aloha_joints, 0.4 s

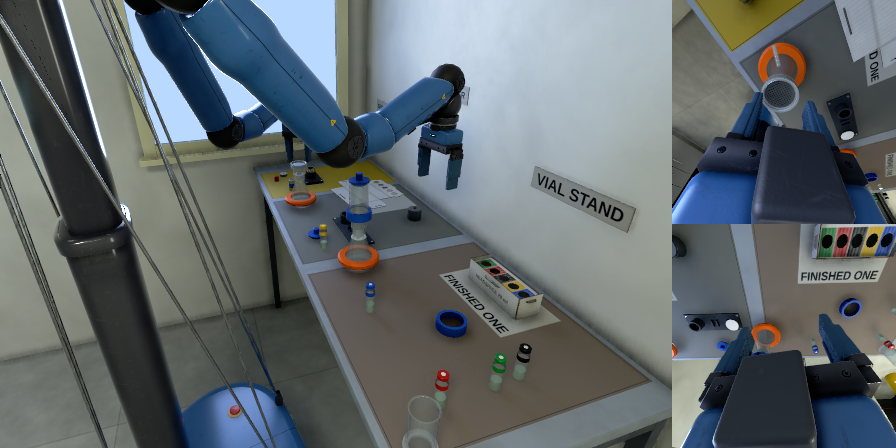R joints -12 36 74 0 -110 12, 623 -100 1060, 0 0 -100, 0 -100 0, 94. L joints 29 18 89 0 -107 12, 484 444 984, 0 1 -100, 66 -75 0, 58. Torso joints 816. Base. Camera -30 -823 1419, 41 79 -46, 89 -46 -2
[0.512, 0.319, 1.561, -0.003, -1.874, 0.214, 0.62, -0.209, 0.631, 1.291, 0.000, -1.923, 0.209, 1.00, 0.816, 0.000, 0.000, 0.000]

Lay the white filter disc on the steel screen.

[0.339, 0.249, 1.681, 0.000, -1.926, 0.254, 0.76, -0.210, 0.632, 1.290, 0.000, -1.922, 0.210, 1.00, 0.816, 0.000, 0.000, 0.000]
